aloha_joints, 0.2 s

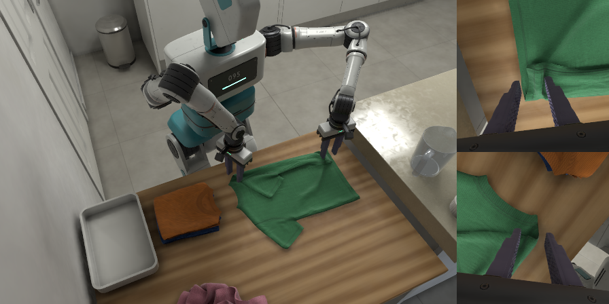R joints 135 7 -144 133 -72 30 171, 294 -106 837, 0 0 -100, -98 -20 0, 40. L joints 102 53 -114 110 -88 74 40, 427 251 838, 0 0 -100, -27 -96 0, 40. Torso joints 319. Base. Camera 938 -565 1952, -52 35 -78, 58 82 -2
[1.779, 0.928, -1.984, 1.928, -1.535, 1.299, 0.691, 0.31, 2.359, 0.114, -2.518, 2.315, -1.250, 0.525, 2.982, 0.31, 0.319, 0.000, 0.000, 0.000]

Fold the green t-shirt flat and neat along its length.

[1.802, 0.930, -1.966, 1.924, -1.509, 1.329, 0.647, 0.31, 2.373, 0.176, -2.476, 2.312, -1.205, 0.599, 2.842, 0.31, 0.319, 0.000, 0.000, 0.000]
